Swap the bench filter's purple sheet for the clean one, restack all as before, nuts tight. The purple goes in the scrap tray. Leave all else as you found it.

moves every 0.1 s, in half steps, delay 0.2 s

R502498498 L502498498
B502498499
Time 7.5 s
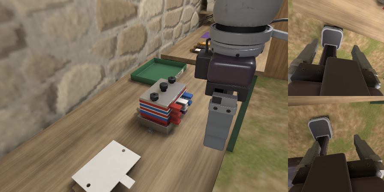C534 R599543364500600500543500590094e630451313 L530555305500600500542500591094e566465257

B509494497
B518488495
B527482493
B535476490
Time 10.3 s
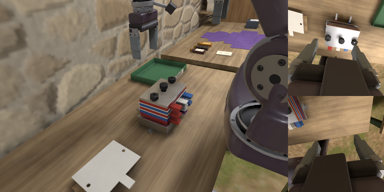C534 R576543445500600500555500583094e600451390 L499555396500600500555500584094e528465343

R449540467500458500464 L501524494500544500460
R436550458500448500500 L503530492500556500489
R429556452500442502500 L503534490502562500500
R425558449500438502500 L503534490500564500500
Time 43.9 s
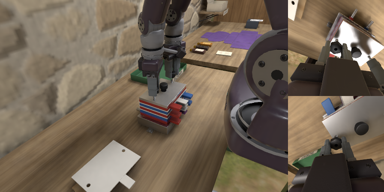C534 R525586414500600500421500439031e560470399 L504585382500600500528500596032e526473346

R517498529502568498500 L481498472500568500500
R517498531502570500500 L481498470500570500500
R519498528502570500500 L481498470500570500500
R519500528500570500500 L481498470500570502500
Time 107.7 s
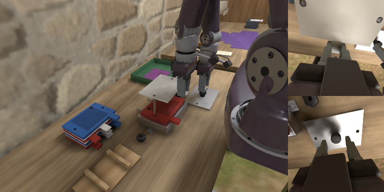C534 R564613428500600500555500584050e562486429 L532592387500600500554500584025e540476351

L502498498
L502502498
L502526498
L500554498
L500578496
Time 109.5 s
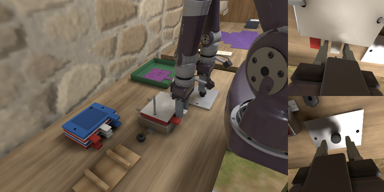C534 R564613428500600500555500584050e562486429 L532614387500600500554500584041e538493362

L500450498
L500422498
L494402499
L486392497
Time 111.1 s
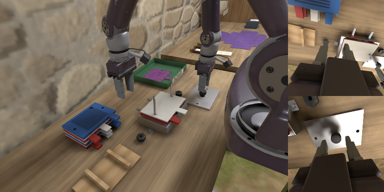C534 R564613428500600500555500584050e562486429 L476587382501600500554499584041e512482346

L473584494
L492574497
L500546498
L502520498
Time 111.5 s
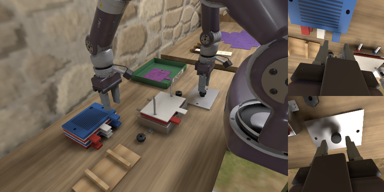C534 R564613428500600500555500584050e562486429 L465600381501600499554500584041e502494348

L502504498
L502500498
hold
L500508498
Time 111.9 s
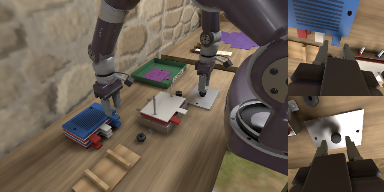C534 R564613428500600500555500584050e562486429 L465605381501600500554500584041e500498349

L502526498
L502538498
L502538498
L502526498
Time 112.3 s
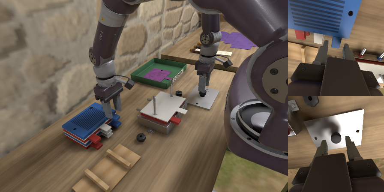C534 R564613428500600500555500584050e562486429 L465609381501600500554500584041e500500349

L502510498
hold
hold
L500498498500500500460
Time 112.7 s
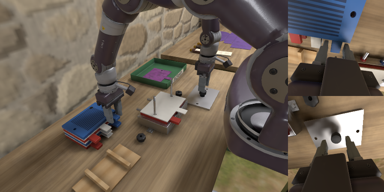C534 R564613428500600500555500584050e562486429 L465613381501600500554500584041e499504350

hold
hold
hold
L502486500
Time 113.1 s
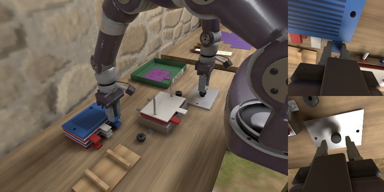C534 R564613428500600500555500584050e562486429 L465613381501600500554500584026e499504350

L502464500
L500434500
L500410498
L508398499
L524398504
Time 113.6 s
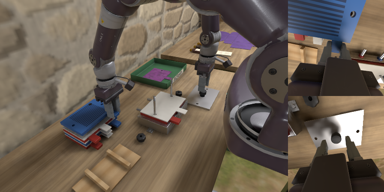C534 R564613428500600500555500584050e562486429 L465607381501600500554500584026e500499349

L549418511
L580454519
L601482523
L609494524
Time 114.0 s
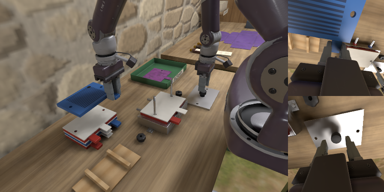C534 R564613428500600500555500584050e562486429 L470587383500600500554500584026e507485346

L609496524
L609498524
L607498524
L609498524
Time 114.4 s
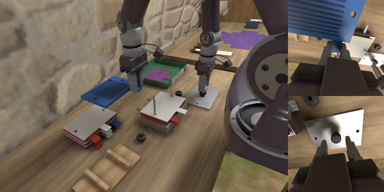C534 R564613428500600500555500584050e562486429 L492585388500600499554500584026e519479348

L609498524
L609498524
L607498522502502500500
L603498523
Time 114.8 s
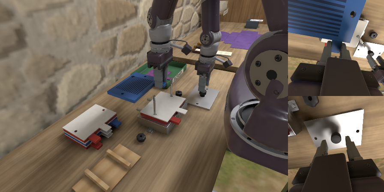C534 R564613428500600500555500584050e562486429 L514585393500600499554500584026e532476351

L584504518
L557516511500500500500
L530518503
hold
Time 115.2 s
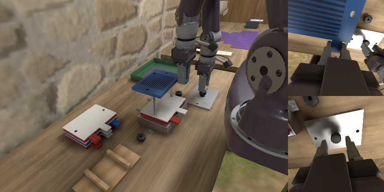C534 R564613428500600500555500584050e562486429 L535586398500600500554500584026e542476353

L502500498
hold
hold
hold
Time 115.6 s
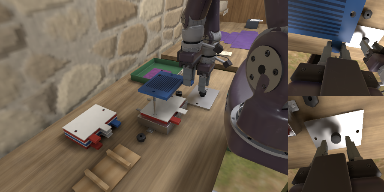C534 R564613428500600500555500584050e562486429 L539588399501600500554499584026e544477355

L502500498500500502500
L502504496
L502508496
L500516496500500502500
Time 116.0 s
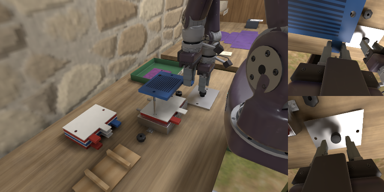C534 R564613428500600500555500584050e562486429 L539589399501600500554500584026e544478355

L500536496
L500556498
L500572498
L500578496
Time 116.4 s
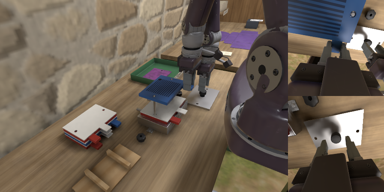C534 R564613428500600500555500584050e562486429 L539595398501600500554500584026e544481357

L502564496
L500542496
L500520496
hold
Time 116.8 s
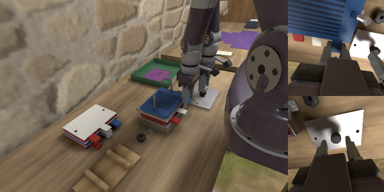C534 R564613428500600500555500584050e562486429 L539610399501600500554500584026e543492364

hold
hold
L502500496500500500516
hold
hold
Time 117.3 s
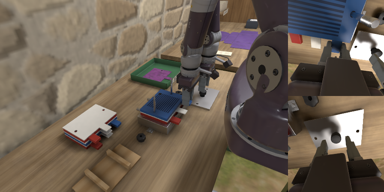C534 R564613428500600500555500584050e562486429 L539611398500600500554500584026e543494365

L500498498
L500488498
L500474498
L500452498
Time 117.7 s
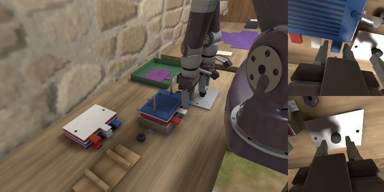C534 R564613428500600500555500584050e562486429 L539612398500600500554500584042e543494365

L500424500
L491406495
L477402490
L452424478
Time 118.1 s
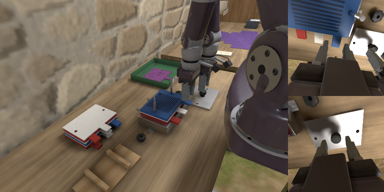C534 R564613428500600500555500584050e562486429 L539602398500600500554499584042e544486361

L421460469
L400488463
L394498460
L394500458
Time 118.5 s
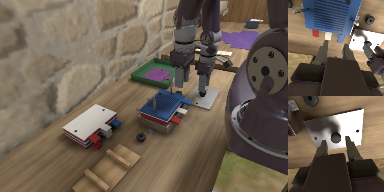C534 R564613428500600500555500584050e562486429 L529587395500600501554499584042e539476352

L393500456
L393500456
L392500458
L392498460
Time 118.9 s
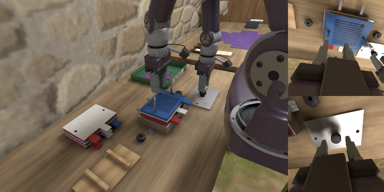C534 R564613428500600500555500584050e562486429 L507587387501600500554499584042e527476348

L392500458500502502500
L394500458
L394500458
L396508460
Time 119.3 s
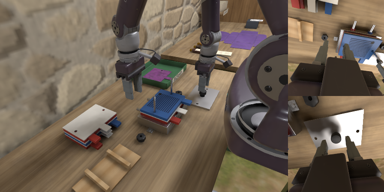C534 R564613428500600500555500584050e562486429 L484587379501600501555499584042e515479344

L402526463
L429552472
L464580485
L491586493
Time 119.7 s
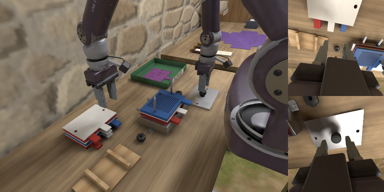C534 R564613428500600500555500584050e562486429 L462589371501600500555499584042e502485340

L500572496
L502544498
L502520498
hold
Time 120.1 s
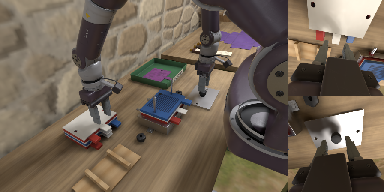C534 R564613428500600500555500584050e562486429 L457605370501600500555500583042e496497342

hold
hold
L502516500
L502534500
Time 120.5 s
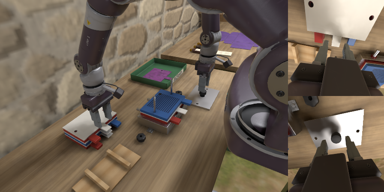C534 R564613428500600500555500584050e562486429 L457608370500600500555500584042e495499342

L502540498
L502534498
L502518498
hold
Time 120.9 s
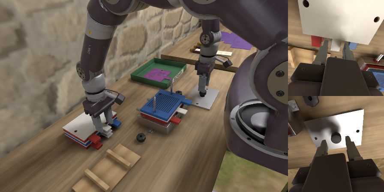C534 R564613428500600500555500584050e562486429 L457614370500600500555500584042e494503343

L502498498
hold
L502498498500500500480
hold
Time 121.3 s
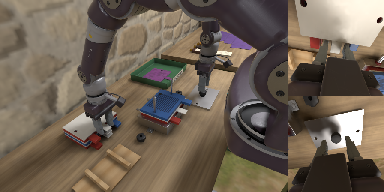C534 R564613428500600500555500584050e562486429 L458616370500600500555500584042e493505344

hold
hold
L502494500
L500476500500500500495
L500450498
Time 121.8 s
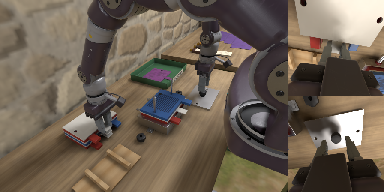C534 R564613428500600500555500584050e562486429 L458616370500600500555500584025e493505344

L500422498
L504402500
L514396503
L531402507
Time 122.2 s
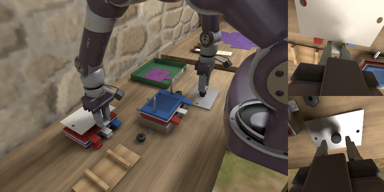C534 R564613428500600500555500584050e562486429 L458607370500600500555500584025e496498342

L562432514
L592466521
L607488524
L611496526
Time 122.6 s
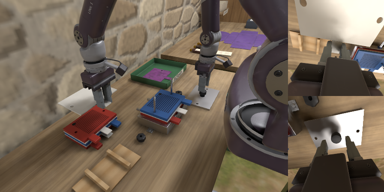C534 R564613428500600500555500584050e562486429 L464588371500600500555500584025e504483340

L611500524
L609500524
L611500524
L611498524
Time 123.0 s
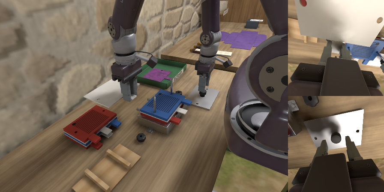C534 R564613428500600500555500584050e562486429 L487587376499600500555500584025e516477342

L611498526500498500500
L609498524
L607500524
L600502521
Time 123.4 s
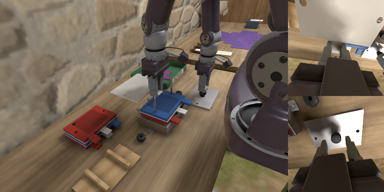C534 R564613428500600500555500584050e562486429 L509587382499600500554501584025e529474345

L574510515
L545520508
L520516502
hold
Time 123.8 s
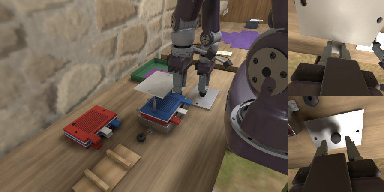C534 R564613428500600500555500584050e562486429 L529588386499600500554501584025e539473348

hold
hold
hold
L502502498
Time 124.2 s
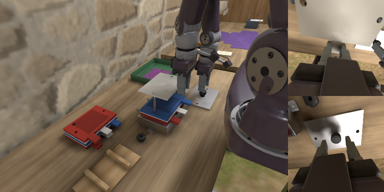C534 R564613428500600500555500584050e562486429 L531590387500600500554500584025e540475350

L502508498
L500512498
L500516498
L500532498
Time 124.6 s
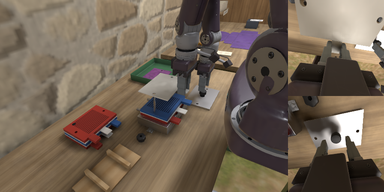C534 R564613428500600500555500584050e562486429 L532591387500600500554500584025e540475350

L502550496
L502564496
L502566496
L500554498
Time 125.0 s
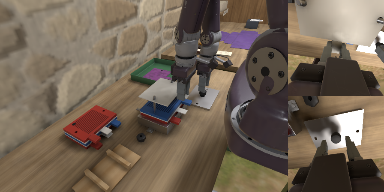C534 R564613428500600500555500584050e562486429 L532598387500600500554500584025e539480354

L500536498
L500516496
L502504496
hold
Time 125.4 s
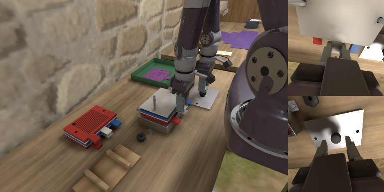C534 R564613428500600500555500584050e562486429 L532610387500600500554500584025e538489360

hold
L500500498500500498516
hold
L500500498500500500500
